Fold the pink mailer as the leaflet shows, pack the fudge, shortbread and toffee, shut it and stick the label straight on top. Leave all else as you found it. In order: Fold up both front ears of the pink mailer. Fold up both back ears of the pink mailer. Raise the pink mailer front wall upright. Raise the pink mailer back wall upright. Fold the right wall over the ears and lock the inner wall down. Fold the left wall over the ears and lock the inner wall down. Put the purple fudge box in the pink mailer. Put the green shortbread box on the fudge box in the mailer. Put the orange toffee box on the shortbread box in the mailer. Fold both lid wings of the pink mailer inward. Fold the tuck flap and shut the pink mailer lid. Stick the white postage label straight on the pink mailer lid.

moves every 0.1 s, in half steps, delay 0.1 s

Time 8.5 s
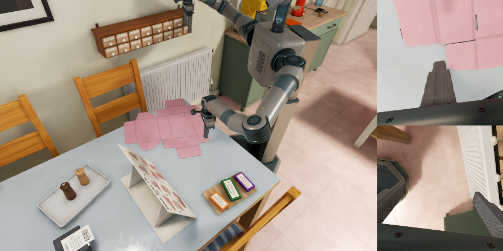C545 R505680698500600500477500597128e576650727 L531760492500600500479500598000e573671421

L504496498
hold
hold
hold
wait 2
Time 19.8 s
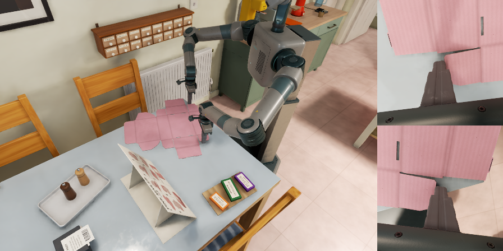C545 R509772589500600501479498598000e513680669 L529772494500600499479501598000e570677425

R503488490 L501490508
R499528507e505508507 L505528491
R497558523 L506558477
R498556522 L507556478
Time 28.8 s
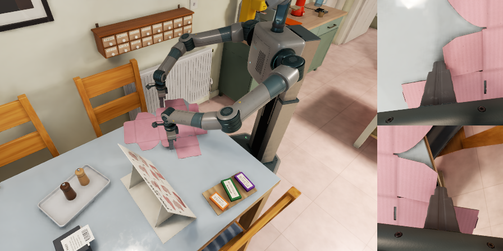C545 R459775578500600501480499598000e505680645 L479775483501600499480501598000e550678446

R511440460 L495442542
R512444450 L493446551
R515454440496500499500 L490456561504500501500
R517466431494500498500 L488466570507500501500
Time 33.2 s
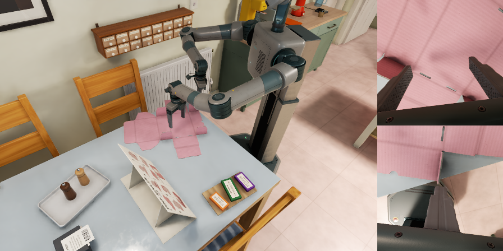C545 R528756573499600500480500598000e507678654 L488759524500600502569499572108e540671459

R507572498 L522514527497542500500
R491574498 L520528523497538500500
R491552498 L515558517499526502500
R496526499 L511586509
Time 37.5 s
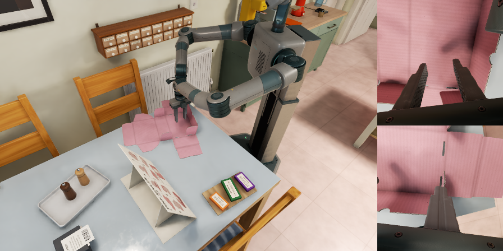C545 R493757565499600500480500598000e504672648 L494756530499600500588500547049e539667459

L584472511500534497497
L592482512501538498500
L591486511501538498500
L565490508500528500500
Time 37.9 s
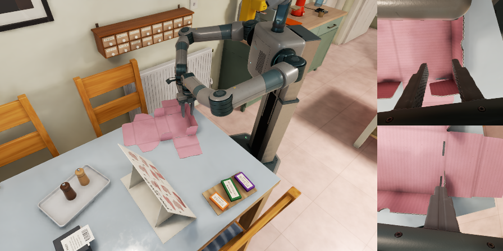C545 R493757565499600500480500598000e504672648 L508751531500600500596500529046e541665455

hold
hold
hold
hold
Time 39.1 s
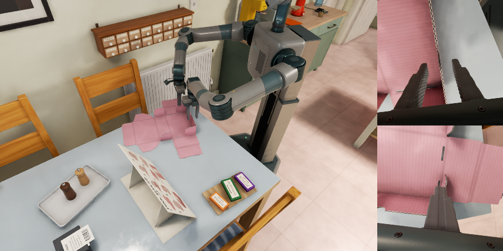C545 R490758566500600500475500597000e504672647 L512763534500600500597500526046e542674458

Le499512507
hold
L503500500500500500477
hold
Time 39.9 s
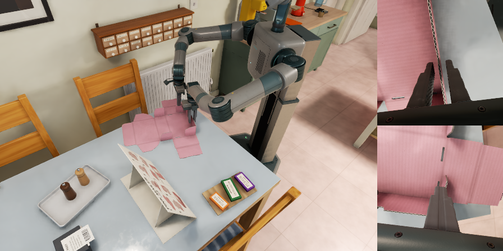C545 R490758566500600500474500597000e504672648 L512768534500600500596500526009e542675458

hold
hold
R502500501
R484476498
R461452492
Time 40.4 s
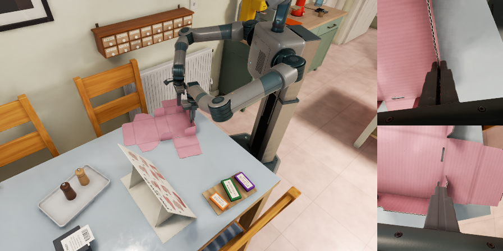C545 R489758566500600500474500597000e504672648 L511767534500600500597500526003e542675458

R428450481
R403470474
R387490468 L504502498
R380498468500500500500 L503504500
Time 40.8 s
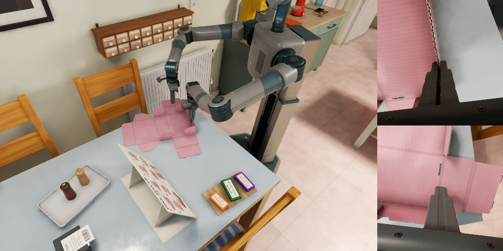C545 R475752562500600500474500597000e502669641 L511767534500600500597500526003e542675458

R378500469 L503508500
R381500469 L503508500
R383504470
R390510471
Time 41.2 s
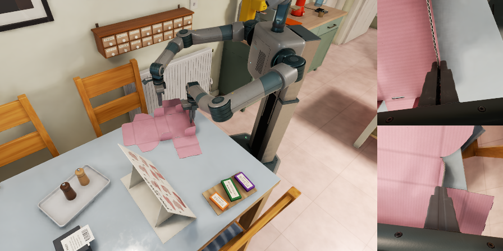C545 R454752557501600500474500597000e501669626 L511768534500600500597500526003e542675458

R405522475
R425532481
R459548490
R490562500
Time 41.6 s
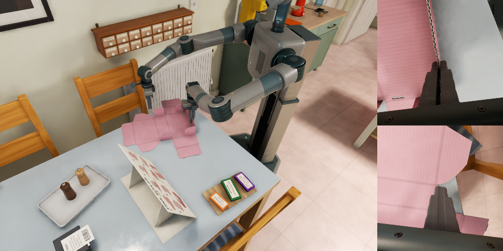C545 R440757553501600500474501597000e502672608 L511768534500600500597500526003e541675458

R512574504
R518570507
R516550505
hold
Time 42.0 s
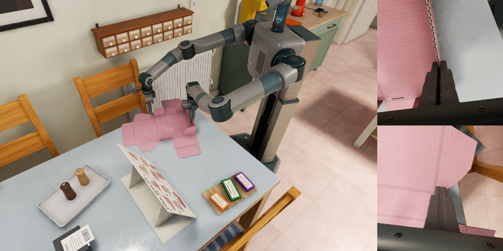C545 R442769553500600500474500597000e504679608 L511768534500600500597500526003e542675458

hold
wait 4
R504498501
hold
hold
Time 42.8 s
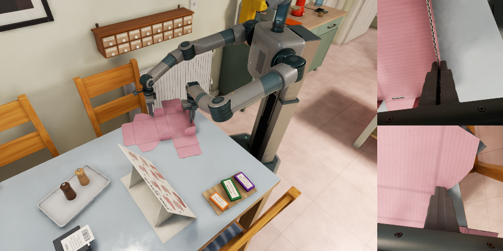C545 R442770554500600500474500597000e504679609 L511768534500600500597500526003e542675458

hold
R509500502
R516498502
R519484505499502504500
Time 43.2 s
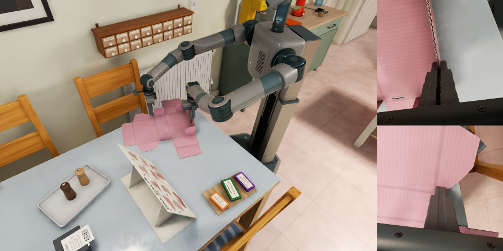C545 R443770554500600500474500597000e504679610 L511768534500600500597500526003e542675458

R522464505498502509500
R525452507497502513500
R532452508496500515500
R538456510494500513500
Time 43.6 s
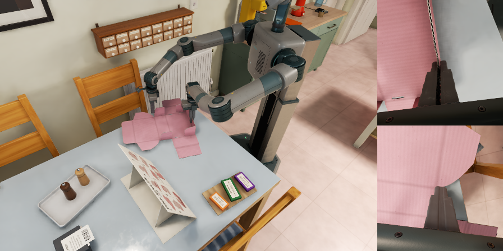C545 R447764554493600499475499597000e502675621 L512768534500600500597500525003e542675458

R542460511496500512500
R548466510496500512500
R551472510496500512500
R555478511496500512500
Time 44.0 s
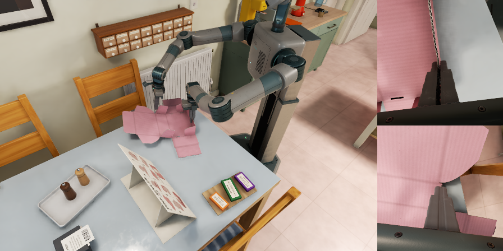C545 R453758556484599496475500597000e501671633 L512768534501600500597499525003e542675458

R557484512497500510500
R558490513497500510500
R558496513498500509500
R557506515
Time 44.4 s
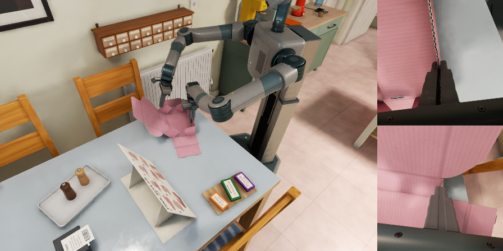C545 R462755558476597494475500597000e502669642 L512768534501600500597499525003e542675458

R559514516501500498500
R560520517503500490500
R561522520504500483500
R559520519506500477500
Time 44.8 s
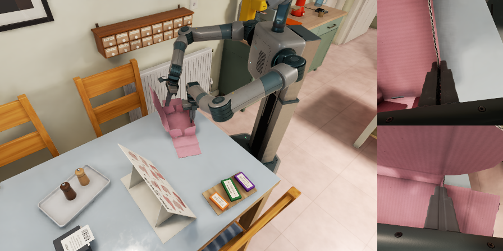C545 R472756561479598495475500597000e503670646 L512768534500600500597500525003e542675458

R555516518506500477500
R540508511505500481500
R523504506
hold
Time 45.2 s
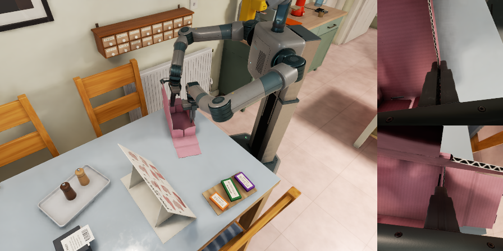C545 R479758563489599497475500597000e503671646 L512768534501600500597499525003e542675458

hold
hold
R512502507501502496500
R523506513502502491500
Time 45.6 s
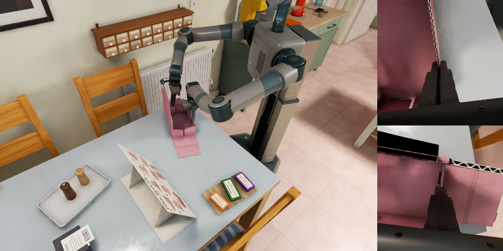C545 R479759564490599497475500597000e503671646 L512768534501600500597499525003e542675458

R531508519503504490500
R531510519503504487500
R523514513504504488500
R513516506503504490500 L501508498499496502527
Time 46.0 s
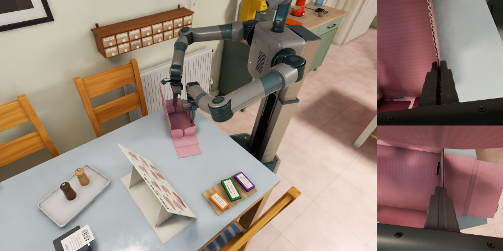C545 R484760567497600499477500597000e504672648 L512768534500600500597500525003e542675458

R508514493
R505512484501500496500
R505512484
L502490501500500500507
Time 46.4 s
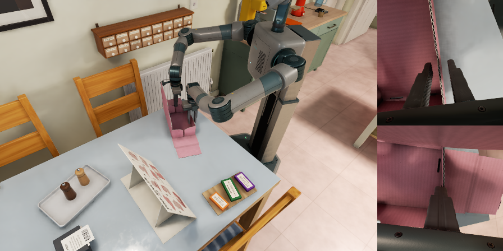C545 R485761565500600500478500598000e503673645 L512769534500600500596500526030e542676458

R504512495 L500454500
L500414500500500500503
L498396496500494500500
L496408492500486500500
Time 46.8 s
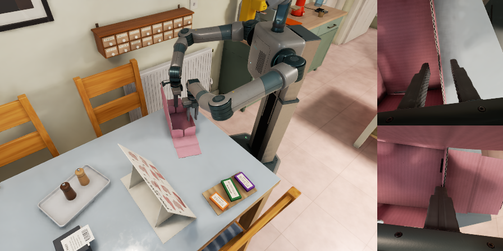C545 R485761564500600500478500598000e503673645 L512758533500600500596500527040e541670457

L493442484500474500500
L491472480500464500500
L486492476500456500500e506498489
L487500474501454498500e507498488
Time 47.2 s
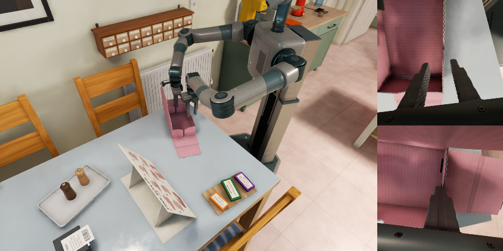C545 R485761564500600500478500598000e503673645 L510751530500600500590500544040e542666454

L487500474501454498500e507500488
L487500474500456500500
L486500476500456500500
L484500475500454500500
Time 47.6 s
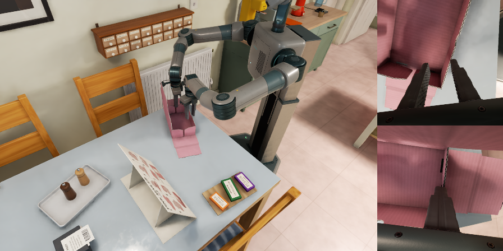C545 R485761564500600500478500598000e503673645 L508751526500600500575500566040e544666451

L486500473500454500500
L487500474500454500500
L487500474499456502500
L487500474500456500500
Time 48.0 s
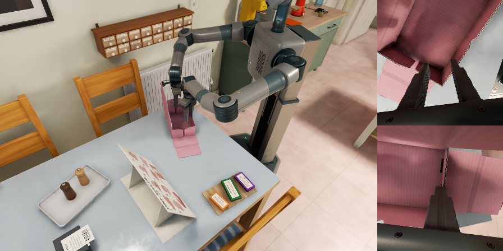C545 R485761564500600500478500598000e503673645 L505751522500600500554500584040e545667449

L486500473500454500500
L487500474500454500500
L486500476500454500500
L486500476500456500500e504500495
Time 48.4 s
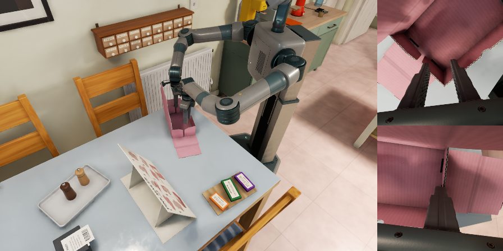C545 R485761564500600500478500598000e503673645 L503751517500600500530500596040e547668447

R502510501 L487500474500456500500
R502508501 L487500474500456500500
R502506501 L487500474500454500500
R502504501 L486500476500454500500
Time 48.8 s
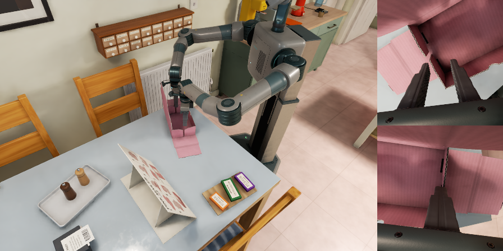C545 R485761564500600500478500598000e503673645 L500751513500600500503500600040e549668445

R503502500 L486502476499456502500
R503500500 L489512478499460502500
L493538484499472502500
L498566490
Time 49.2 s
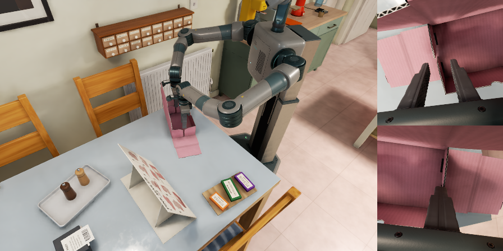C545 R485760564500600500478500597000e503673645 L498754509500600500480500598040e550670444

L502588497e499548517
R500500500 L503592500500498500500e498546519
L502566501500500500500e498534516
L502534501
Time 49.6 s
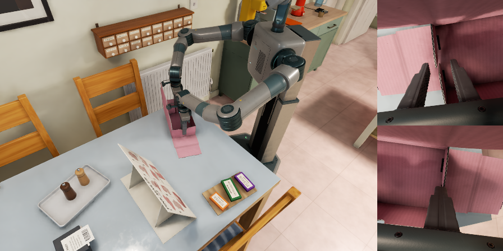C545 R485760564500600500478500597000e503673645 L498768509500600500477500597040e550678446

hold
L502500501500500500460
hold
hold
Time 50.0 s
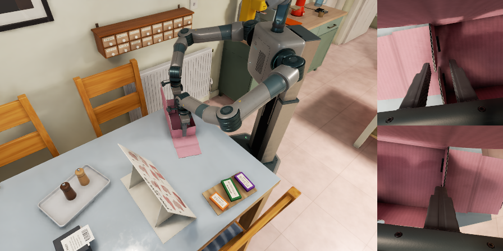C545 R485760564500600500478500597000e503673645 L498769509500600500478500597005e550678446

hold
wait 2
R502472494
R503450493
R498460522
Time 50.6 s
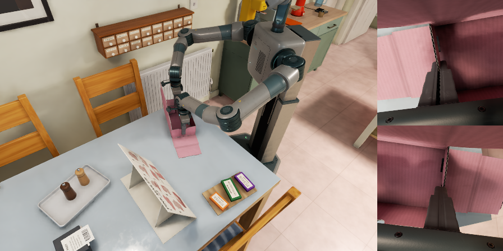C545 R485759564500600500478500597000e503671645 L498769509500600500477500597002e550678446

R492498565 L502498497
R485532598e522506579 L507498482
R481544610e526510582 L510498465
R483550607 L514498450
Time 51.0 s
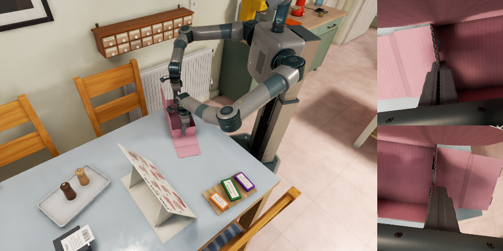C545 R483758574500600500478500597000e506671656 L498769507500600500478500597002e551678444

R486554594 L518498443
R490568567 L516498441
R496578537 L516498441
R500572516 L515498443
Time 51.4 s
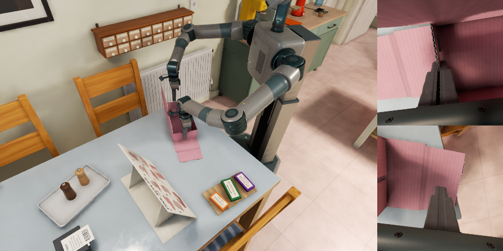C545 R481768589500600500478500597000e510675664 L500769498500600500478500597002e557677438

R502552504 L514500444
R502528501500498503500 L511502460
L508504481
L503506493
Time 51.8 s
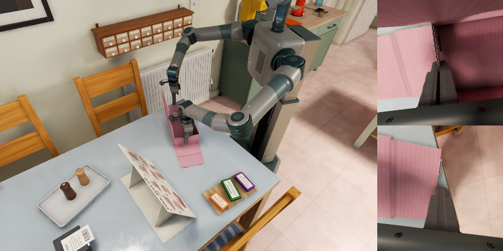C545 R481776590500600500477500597000e510678664 L502770490500600500478500597003e561677433

L502510497
R503506502501500498500
hold
hold
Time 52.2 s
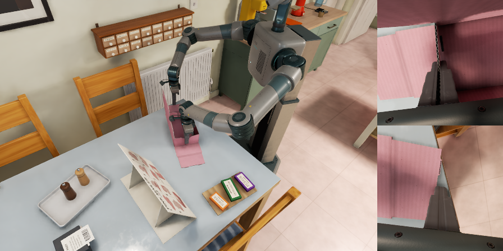C545 R481776590499600500477500597000e510679664 L502770490500600500478500598003e561677433

hold
R502498510
R501492518
R502498520
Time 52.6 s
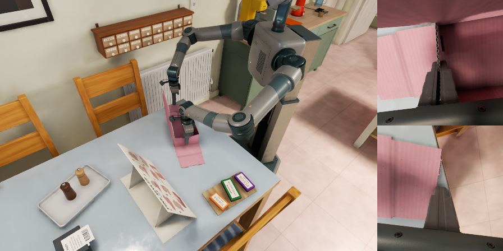C545 R481776590500600500477500597000e511678665 L502770490500600500478500598003e561677433

R501506511500502500500
R503508502
hold
R501502498
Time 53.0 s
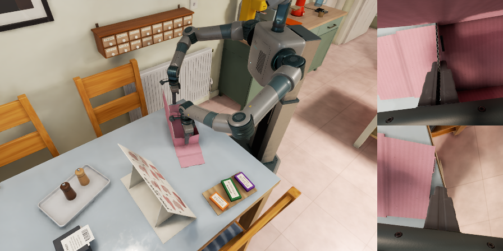C545 R481777592500600500478500597000e511679666 L502770490500600500478500598003e561677433

hold
hold
R502502488 L499510507
R503502480 L499510514
R503502477 L498510516
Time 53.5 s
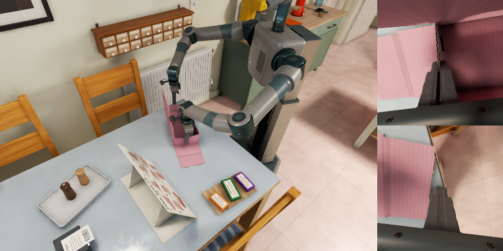C545 R481777592500600500478500598000e511679665 L502770490500600500478500597003e560677434

R504500483
R503492487496498499500
R503480490491498498500
R503458487483500496500
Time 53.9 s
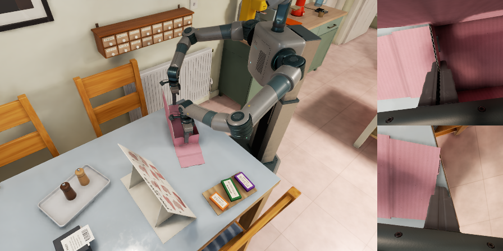C545 R481776590500600499477501597000e511679664 L502770492500600500477500597003e560677434

R504440483474500494500
R507430472465500493500
R509432463461500492500
R512446453465500493500
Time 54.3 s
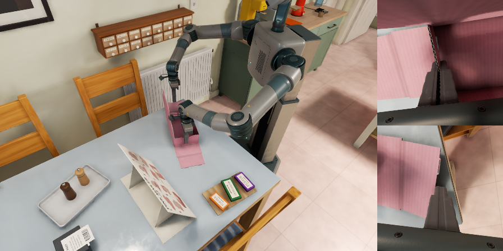C545 R482767587504598483478518596000e514676673 L502770491500600500477500597003e560677434

R514466444471500495500
R516492438e494510485
R516512436
R515528443496500499500
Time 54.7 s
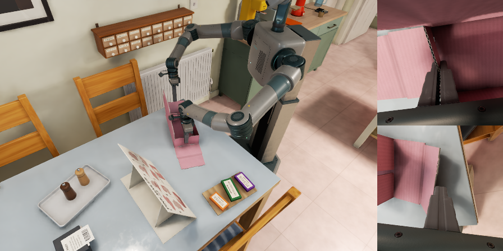C545 R484764578506595471478530593000e514677672 L502770491500600500477500597003e560678434

R512534456
R508526473
hold
hold
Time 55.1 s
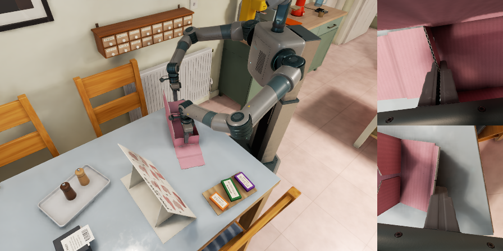C545 R485768573507595470479531593000e513680668 L502770491500600500477500597003e560678434

hold
R504480483498502509500 L504510501
R507462469496506517517 L504512501
R508446461492510527500
R511440455487512533525
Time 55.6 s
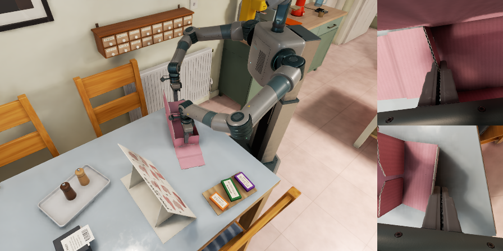C545 R485765571501595469479530593015e513678669 L501770491500600500477500597004e560678434

R513446452483512537500
R514456450482514539529
R517472444481514536500
R517486440481514533510
